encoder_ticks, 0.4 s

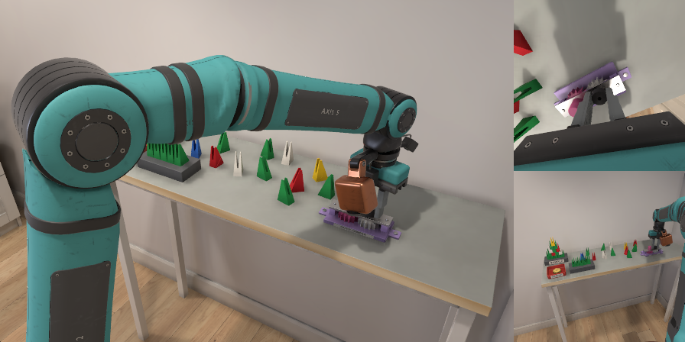R joints 4 9 99 0 72 171, 733 -49 50, 0 0 -100, 9 -100 0, 25. Camera 83 -456 587, 54 66 -52, 77 -63 -1
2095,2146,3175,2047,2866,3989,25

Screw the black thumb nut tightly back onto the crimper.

2096,2147,3175,2047,2867,3989,40
